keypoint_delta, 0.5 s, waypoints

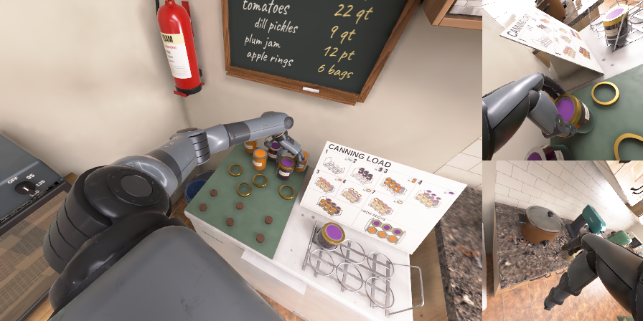R 626 298 -112, 2 100 0, 97 -2 25, 96, tips 17 -13 122, 29 106 123, 6 107 125, -18 107 121. L 209 626 541, -2 100 1, -97 -2 24, 64, tips 17 -6 123, 27 -87 125, 6 -87 124, -14 -43 56. Base. Camera 740, 0 75 66, 100 0 0

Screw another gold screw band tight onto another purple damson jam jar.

R497499497501501501501500501 L501496497525501441479499555t503465494i499515499m500518497r500500500 B500500500
